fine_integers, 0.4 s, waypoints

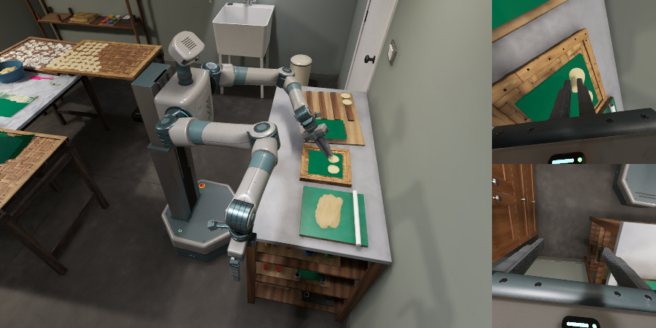R 496 -637 1049, 0 0 -100, 0 100 0, 128. L 756 95 909, 64 -18 -74, 72 -20 67, 14. Base. Camera 637 -1054 1971, -19 66 -72, 96 26 -1
49567,-63686,104888,0,-31382,-3,12800,75636,9507,90881,19858,15143,5800,1383,0,0,0

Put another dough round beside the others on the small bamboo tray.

49574,-63689,104885,0,-31393,5,12800,74650,11290,93516,19818,15239,5828,1382,-3,0,3
